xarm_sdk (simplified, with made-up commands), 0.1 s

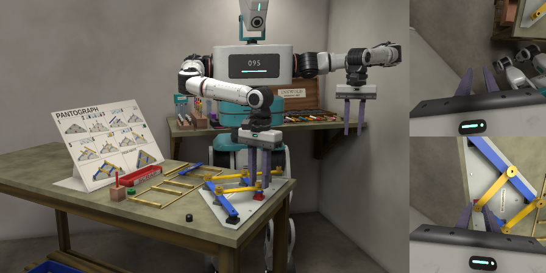R 567 -32 59, 0 0 -100, -68 -73 0, 34. L 351 328 168, 0 0 -100, -32 -95 0, 31. Base. Camera 1601 -176 435, -98 -2 -22, -1 100 -2
right.set_servo_cartesian([567.0, -32.5, 59.3, 179.9, 0.0, -42.7])
right.set_gripper_position(224)
left.set_servo_cartesian([351.3, 328.2, 167.8, 179.9, 0.0, -18.6])
left.set_gripper_position(207)
base.move(0.0, 0.0, 0.0)

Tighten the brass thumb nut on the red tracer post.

right.set_servo_cartesian([567.0, -32.5, 60.0, 179.9, -0.1, -15.2])
left.set_servo_cartesian([351.1, 328.3, 167.5, 179.9, 0.0, -18.6])
